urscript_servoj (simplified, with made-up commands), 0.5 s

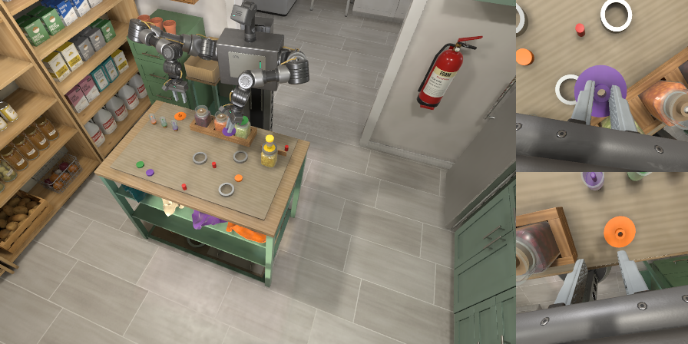R joints 138 54 -121 141 -75 23 -2, 363 -339 162, 3 1 -100, -10 -99 -1, 42. L joints 118 13 -104 99 -59 14 -54, 552 10 194, 22 -30 -93, -82 -58 0, 21. Torso joints 685. Base. Camera 1609 432 1341, -58 -15 -80, -24 97 -1
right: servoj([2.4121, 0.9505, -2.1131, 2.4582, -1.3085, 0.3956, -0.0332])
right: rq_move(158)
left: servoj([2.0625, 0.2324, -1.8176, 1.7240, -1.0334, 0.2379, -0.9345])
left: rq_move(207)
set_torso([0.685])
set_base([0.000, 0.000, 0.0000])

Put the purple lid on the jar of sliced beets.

right: servoj([2.1931, 1.0549, -2.2271, 2.4306, -1.2902, 0.1193, -0.1505])
left: servoj([2.0905, 0.0042, -1.6964, 1.7994, -1.0597, 0.1848, -0.6735])
left: rq_move(218)
set_base([0.000, 0.000, -0.0001])
